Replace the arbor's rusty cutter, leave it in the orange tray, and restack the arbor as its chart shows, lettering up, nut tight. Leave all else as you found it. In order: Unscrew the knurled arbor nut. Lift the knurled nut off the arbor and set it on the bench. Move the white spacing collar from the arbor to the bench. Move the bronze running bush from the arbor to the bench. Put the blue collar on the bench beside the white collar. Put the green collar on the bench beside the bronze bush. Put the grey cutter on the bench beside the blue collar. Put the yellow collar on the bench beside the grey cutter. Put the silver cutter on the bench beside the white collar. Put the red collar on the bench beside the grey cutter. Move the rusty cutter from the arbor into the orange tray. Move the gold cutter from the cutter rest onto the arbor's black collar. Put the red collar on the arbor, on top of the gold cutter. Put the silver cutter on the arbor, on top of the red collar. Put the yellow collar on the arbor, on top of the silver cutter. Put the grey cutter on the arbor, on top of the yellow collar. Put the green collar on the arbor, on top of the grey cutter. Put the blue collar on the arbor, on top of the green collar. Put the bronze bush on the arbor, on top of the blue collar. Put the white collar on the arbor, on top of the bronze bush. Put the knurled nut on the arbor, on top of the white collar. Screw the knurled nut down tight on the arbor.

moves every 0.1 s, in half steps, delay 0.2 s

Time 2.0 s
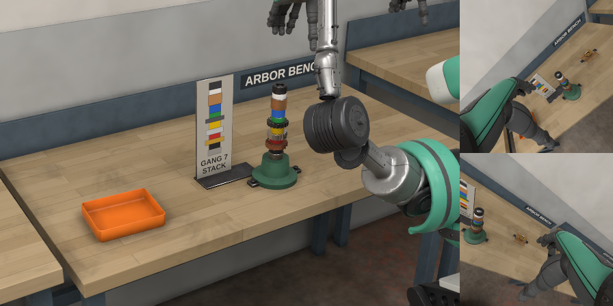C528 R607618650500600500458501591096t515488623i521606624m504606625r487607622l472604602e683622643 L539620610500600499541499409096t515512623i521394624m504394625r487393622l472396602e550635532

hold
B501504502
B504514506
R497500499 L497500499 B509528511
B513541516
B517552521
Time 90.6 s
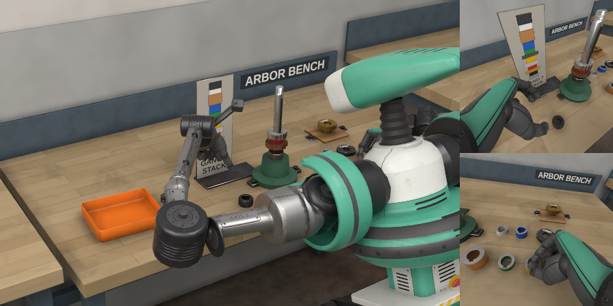C528 R597732678452586484467499594000t520539620i518553622m506544574r490540566l478539560e706675631 L501705625546587519537500407051t515486624i524421625m506421625r490460566l479461559e480679510

hold
R499516503
R499504503t494441498
R497480503i495558497
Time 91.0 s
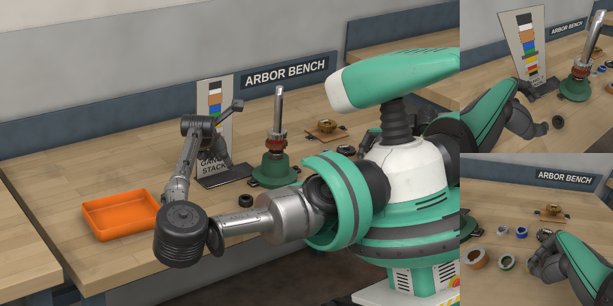C528 R597732678452586483467500594000t520540621i518553623m506544574r490540566l478539560e706675631 L501705625546587519537500407051t515486624i524421625m506421625r490460566l479461559e480679510

R494452507501500497500t492445499i494556499
R477432501501498497500t491455500i494548500
R453426491502494499500t501514501i501489501
R429434483500492500500t504522503i503479503
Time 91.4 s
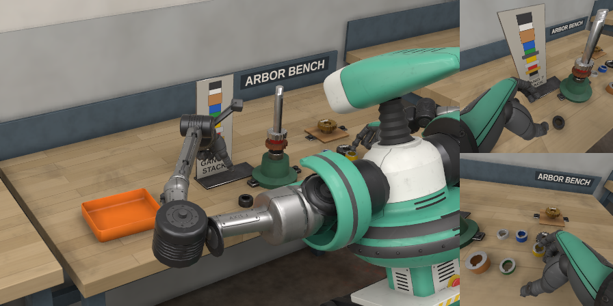C528 R595724679453587483467501594072t512488622i512606622m506544574r490540566l478539560e706676632 L501705625546587518537500407051t515486624i524421625m506421625r490460566l479461559e480680510

R412444484500490500500t504514501i503487502
R403450485500490500500
R401450484501488502500i501500500e414530597
R401450484501488502500
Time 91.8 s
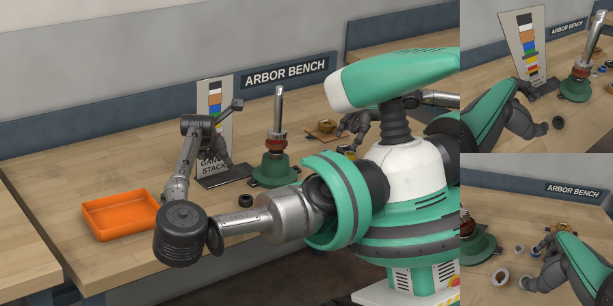C528 R579712675455587480461500592044t515507624i515588626m506544574r490540566l478539560e695682649 L501705625546587518537500407051t515486624i524421625m506421625r490460566l479461559e480679510

R402450481500490500500
R402454481500490500500
R404458481501490502500
R409472478501492502500
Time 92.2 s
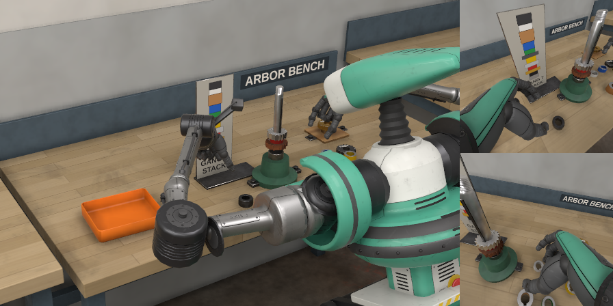C528 R559702671456587477454501589044t515506624i515587625m506544574r490540566l478539560e674685665 L501705625546587518537500407051t515486624i524421625m506421625r490460566l479461559e480680510

R419492475500494500500t500501500
R430508472t500506500i500495500
R441522472
R456522477501500502500i500495500
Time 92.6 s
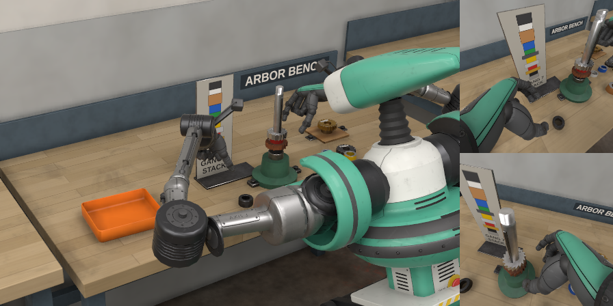C528 R543700667458587475450501587043t515508624i515586625m506544574r490540566l478539560e656686672 L501705625546587518537500407051t515486624i524421625m506421625r490460566l479461559e480680510

R469520482t500504500i500495500
R482512488t500503500i500495500
Rt500503500i500495500
Rt500499500i500499500
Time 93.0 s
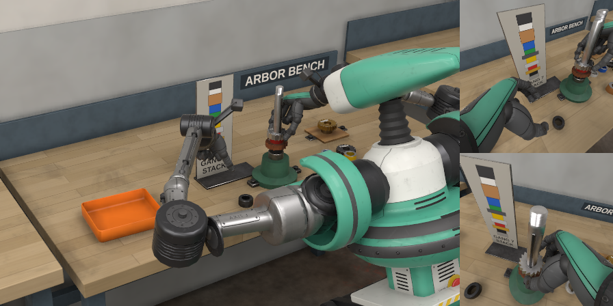C528 R535703663457587475450500587034t515513624i515580625m506544574r490540566l478539560e648688674 L501705625546587518537500407051t515486624i524421625m506421625r490460566l479461559e480680510

Rt500508499i500492499m500500499r500500499l501500499
R500500500t501517498i502483497m500500497r500500497l501500497
Rt501523496i502477495
Rm500500497r500500497
Rt501524496i502476495m500500497r500500497l501500497
Rm500500497
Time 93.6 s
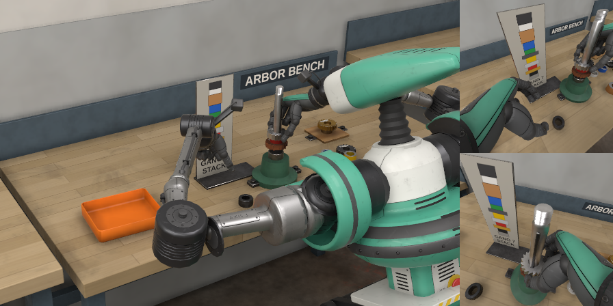C528 R535704662457587475450500587030t515515624i515577625m506544572r490540563l479539557e648688674 L501705625546587518537500407051t515486624i524421625m506421625r490460566l479461559e480680510

R500496500m500500497r500500497
R500486500m500500497r500500497l500500498
R500468500e498480501
R502442499t502524495m500500497r500501497l500501498
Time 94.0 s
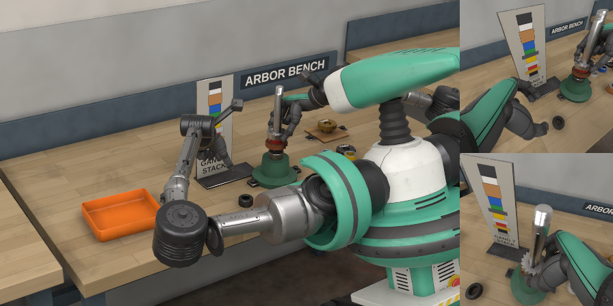C528 R535703662457587475450500587030t515515624i515577625m506544568r490540560l479539554e648687674 L501705625546587518537500407051t515486624i524421625m506421625r490460566l479461559e480680510

R502418499
R502406499m500500497
R500400500m500501498r500501499l500501499
R502400499
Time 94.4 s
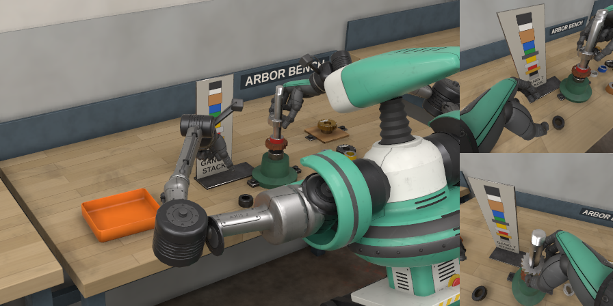C528 R535689663457587475450500587030t514515624i515577625m506544565r490541557l479540552e645680674 L501705625546587518537500407051t515486624i524421625m506421625r490460566l479461559e480679510

R502402499
R502404499m500500499r499501499l500501499
R504408505
R509428522500502500500
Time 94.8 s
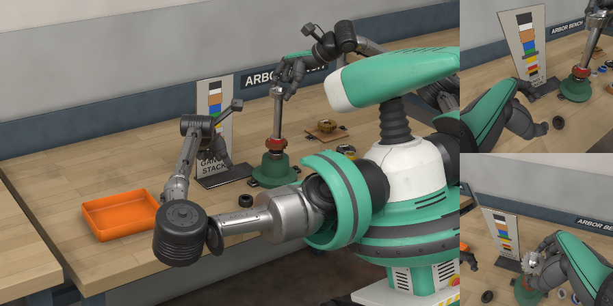C528 R535669663457587475450500587031t515515624i515577625m506545563r490542557l478541551e640671673 L501705625546587518537500407051t515486624i524421625m506421625r490460566l479461559e480679510

R517454543500504500500
R525492568500506500500
R531524582501508502500
R531562576501508502500
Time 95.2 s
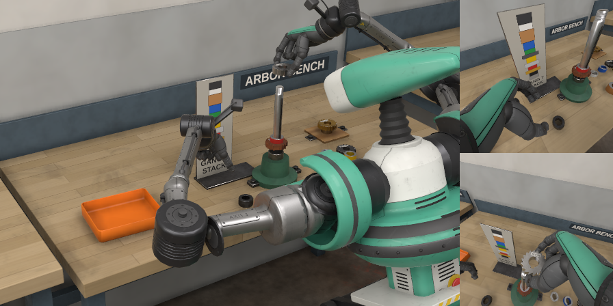C528 R538660670457587476452500588030t515515624i515577625m506545562r490542556l478542551e640667673 L501705625546587518537500407051t515486624i524421625m506421625r490460566l479461559e480679510

R524586559500508500500
R517602543500506500500
R515606537500506500500
R515608533500506500500
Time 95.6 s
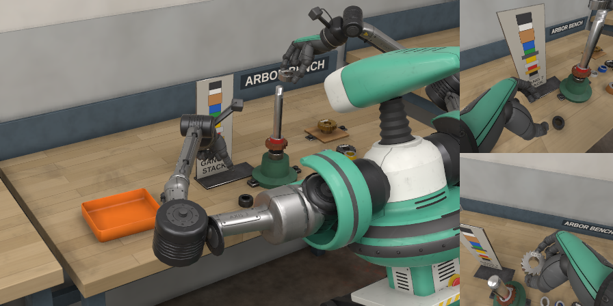C528 R543675684455587478456500590030t515515624i515577625m506545562r490542556l478542551e650677673 L501705625546587518537500407051t515486624i524421625m506421625r490460566l479461559e480679510

R513608533500506500500
R513608532500506500500
R513608533500506500500e534532488
R513608533500506500500
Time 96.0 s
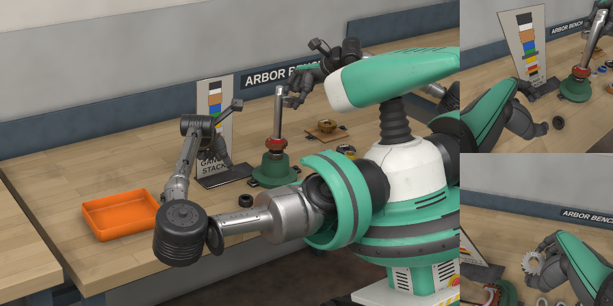C528 R545697690454587480460500592030t515515624i515577625m506545562r490542556l478542551e658686672 L501705625546587518537500407051t515486624i524421625m506421625r490460566l479461559e480679510

R515606533502506499500
R514604529502506499500
R510596524500506500500
R507582517
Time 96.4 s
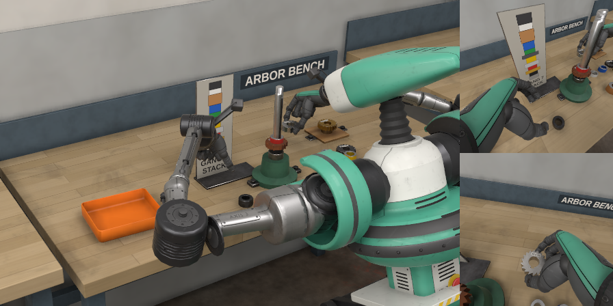C528 R548719697454587482464500593030t515515624i515577625m506545562r490542556l478542551e663693669 L501705625546587518537500407051t515486624i524421625m506421625r490460566l479461559e480679510

R504564509
R503544503
R500530500t502517497i502483497r500501500
R500516500t501505500i501495500r500501500
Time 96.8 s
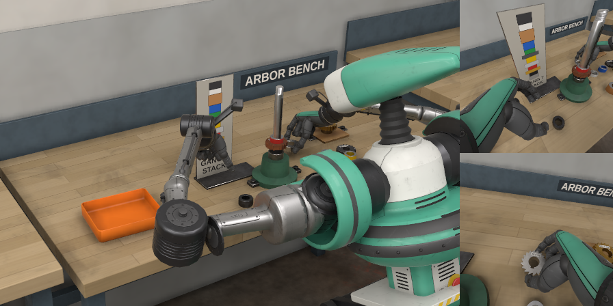C528 R549734699453587482465500594030t514515624i515577625m506545562r490542556l478542551e664698668 L501705625546587518537500407051t515486624i524421625m506421625r490460566l479461559e480679510

Rt500499500i500501500r500499500
Rt499499500i500501500r500499500
Rt499498500i500501500
Rt499497500i500501500
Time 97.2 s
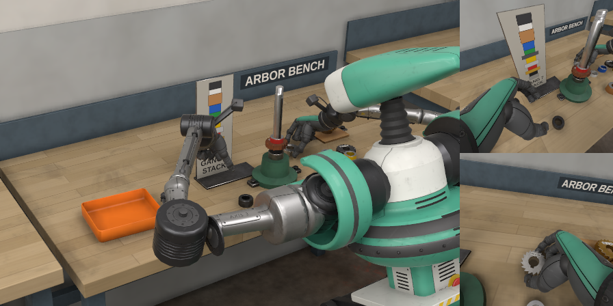C528 R549735700453587482465500594032t515515624i515579626m506545562r490542556l478542551e665698668 L501705625546587518537500407051t515486624i524421625m506421625r490460566l479461559e480679510

Rt499493500i500505500m500499502r500500502l500499501
Rt499489500i500509500m500499506l500499503
Rt499488500i500510500m500500507r500499506l501498506
Rt499490499i501508499m500501507r500499504l500499504
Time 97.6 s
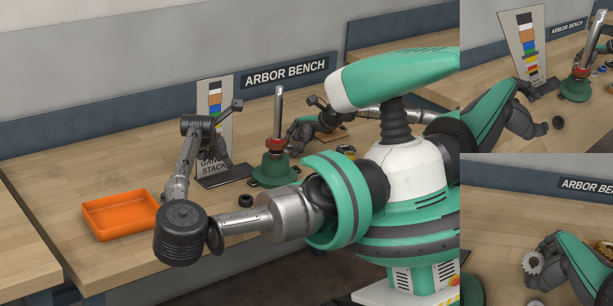C528 R549735700453587483465500594038t516511624i515584626m506544565r490541557l478541552e664698668 L501705625546587518537500407051t515486624i524421625m506421625r490460566l479461559e480679510

Rt498493499i501505499m500500506
R501492497t498499500i500501500m500499505r500500505l501499504
R501478497t499513501i500489501m500499501r500500503l501499503
R500450496t501524499i501479500m500500497r500501500l501500500
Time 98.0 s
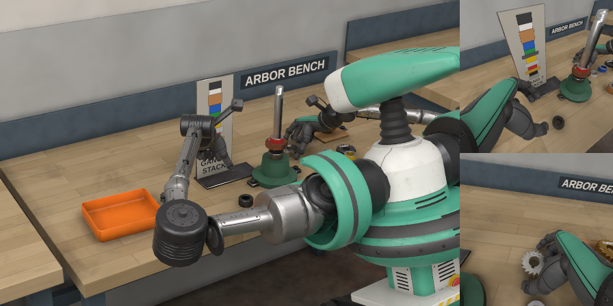C528 R549735699453587482465500594051t515502624i515592625m506544573r490540562l478540556e664698668 L501705625546587518537500407051t515486624i524421625m506421625r490460566l479461559e480679510

R501430491t501524498i501478499m500500497r500500497
R497418471500496500500t500496500i500503500m500500502r500500502l500500501
R496420448500490500500t499492501i499506500
R494424427500486500500r500499503l500500502
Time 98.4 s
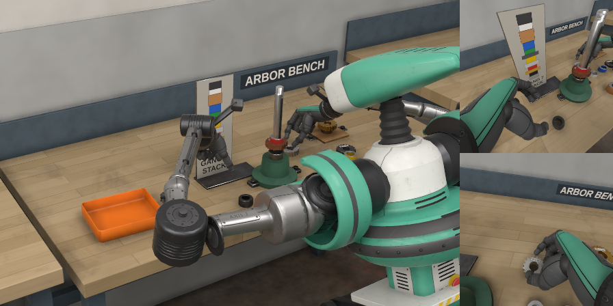C528 R549723697453587482465500594019t516524623i516572625m506543571r490541563l479539557e664695669 L501705625546587518537500407051t515486624i524421625m506421625r490460566l479461559e480679510

R494428416500486500500r500500501l500500501e498470505
R492432411500486500500
R490438411500486500500
R478458418500486500500
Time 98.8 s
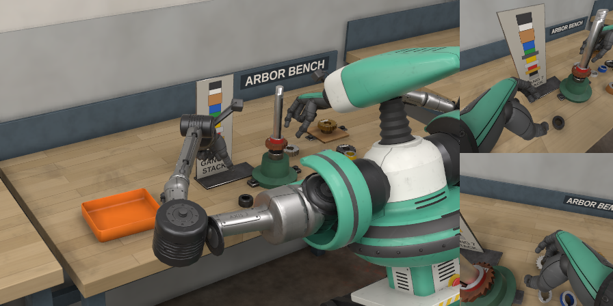C528 R548708681455587479456500590032t515514625i515579625m506543574r490540566l478539559e664689670 L501705625547587518537500407051t515486624i524421625m506421625r490460566l479461559e480679510

R463480431499490498500t500503500i500498500
R452504446t500506500i500495500
R452518461500498500500
R461522473t500505500i500495500
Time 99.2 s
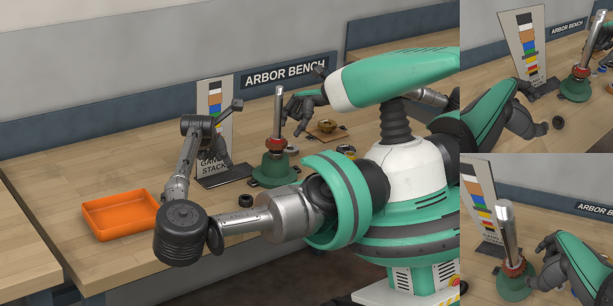C528 R542703667457587476450500587029t515516625i515578625m506543574r490540566l478539559e655688672 L501705625546587518537500407051t515486624i524421625m506421625r490460566l479461559e480679510

R471518481t500505500i500495500
R484510491i500495500
Rt500504500i500495500
Rt500499500i500495500
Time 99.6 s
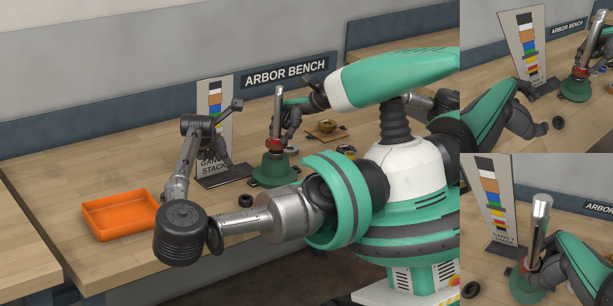C528 R535706662457587475450500587021t515522625i515572625m506543574r490540566l478539559e649689673 L501705625546587518537500407051t515486624i524421625m506421625r490460566l479461559e480679510

Rt500503499i500497499
Rt500512497i501489497m500500498r500500498l501500499
Rt501522495i502482495m500500497r500500497l501500497
R500502500t501525493i503479494m500500497
R498502501500500500500m500500497r500500497
